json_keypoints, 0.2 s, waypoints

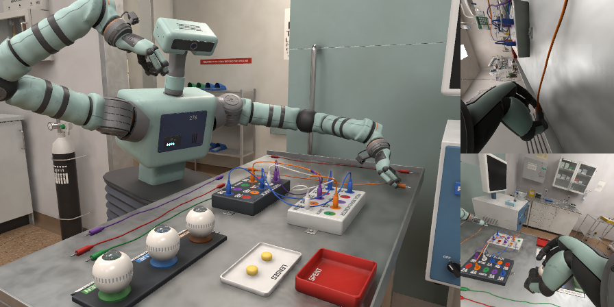R 381 -239 1191, 0 50 -87, 100 -1 0, 10, tips 14 23 90, 15 56 91, 5 36 63. L 729 317 882, 67 19 -71, -27 96 0, 1, tips 15 -30 90, 15 -50 91, 5 -37 54. Base. Camera 1107 -706 1194, -71 67 -21, 69 73 0
{"right": {"points": [380.6, -298.8, 1294.8, 365.9, -238.9, 1190.7, 396.1, -239.1, 1190.7], "thumb": [14.1, 23.2, 90.3], "index": [14.7, 55.6, 91.4], "middle": [5.2, 36.4, 62.8]}, "left": {"points": [647.9, 294.3, 967.2, 726.1, 326.6, 881.5, 731.7, 306.6, 881.6], "thumb": [14.7, -29.9, 89.8], "index": [15.1, -49.7, 90.9], "middle": [5.3, -36.8, 53.9]}, "base": [0.0, 0.0, 0.000]}

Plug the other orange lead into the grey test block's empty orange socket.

{"right": {"points": [379.9, -299.5, 1294.7, 365.3, -239.4, 1190.8, 395.4, -239.6, 1190.8], "thumb": [14.0, 23.2, 90.3], "index": [14.5, 55.7, 91.7], "middle": [5.4, 36.5, 62.5]}, "left": {"points": [650.0, 277.1, 1004.9, 716.7, 311.0, 910.6, 723.5, 292.2, 910.7], "thumb": [16.2, -41.4, 83.8], "index": [17.7, -38.2, 84.9], "middle": [5.3, -37.7, 52.7]}, "base": [0.0, 0.1, 0.000]}
